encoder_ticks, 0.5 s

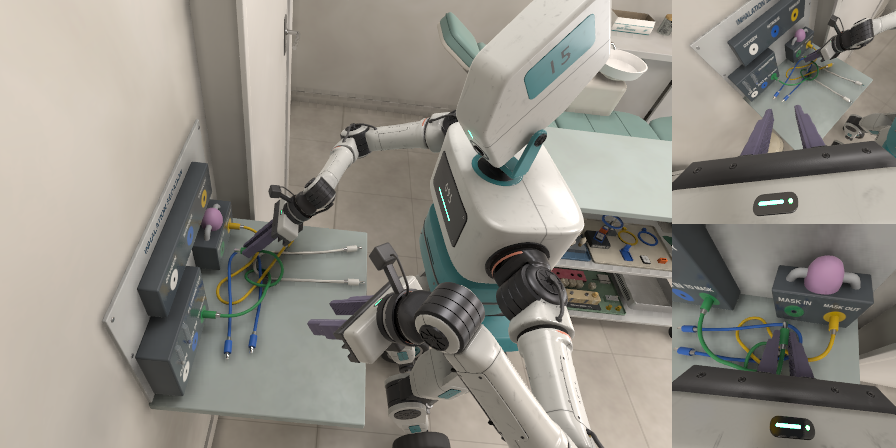R joints 56 30 -68 108 -154 80 73, 578 -89 72, 67 8 -74, -3 -99 -14, 16. L joints 105 82 -63 115 -64 87 -4, 413 287 374, 44 -45 -78, -72 -70 0, 40. Torso joints 361. Base. Camera 481 648 996, -11 -66 -74, -99 6 10
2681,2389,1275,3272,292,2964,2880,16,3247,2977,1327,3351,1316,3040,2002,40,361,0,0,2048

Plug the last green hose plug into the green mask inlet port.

2678,2367,1280,3208,270,2952,2900,0,3247,2977,1327,3351,1316,3040,2002,40,361,0,0,2048
